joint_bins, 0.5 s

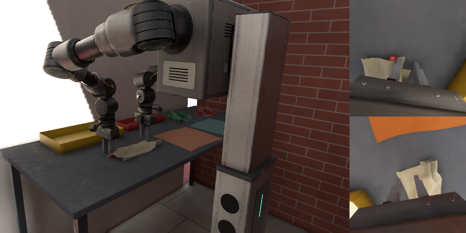R joints 80 10 -116 92 -63 -11 82, 463 -94 37, 0 0 -100, -100 0 0, 34. L joints 76 14 -114 89 -62 -13 75, 473 121 13, 0 0 -100, 100 0 0, 30. Torso joints 805. Base. Camera -392 718 448, 62 -75 -25, -76 -64 4

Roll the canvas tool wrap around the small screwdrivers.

128 128 128 128 128 128 128 79 128 126 128 118 129 133 121 69 128 128 128 128
